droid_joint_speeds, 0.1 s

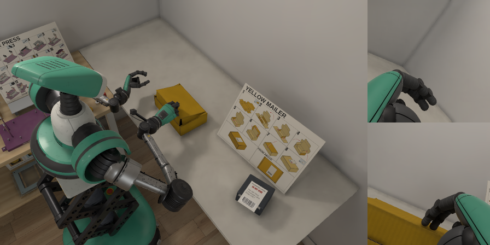R joints 54 47 -80 134 -22 -71 98, 472 -20 913, 59 31 -74, 79 -3 61, 38, tips 15 21 124, 24 72 125, 7 75 125, -10 41 66, -22 39 59. L joints 31 61 -67 131 -52 -90 173, 486 225 934, 97 -23 -12, -25 -93 -27, 30, tips 15 -25 125, 23 -69 126, 6 -70 126, -10 -40 66, -22 -39 59. Torso joints 222. Base. Camera -55 -827 2061, 37 49 -79, 80 -60 -1

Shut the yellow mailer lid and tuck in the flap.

[-0.18, 0.07, -0.11, -0.05, -0.73, 0.12, 0.24, 0.63, 0.000, 0.000, 0.000, 0.000, 0.000, 0.000, -0.003, -0.012, -0.004, 0.000, 0.000, 0.000, 0.000, 0.000, 0.000, 0.00, -0.02, -0.01, 0.02, -0.01, -0.02, -0.03, 0.69, 0.000, 0.000, 0.000, 0.000, 0.000, 0.000, 0.000, 0.000, 0.000, 0.000, 0.000, 0.000, 0.000, 0.000, 0.000, 0.000, 0.000, 0.000, 0.00]
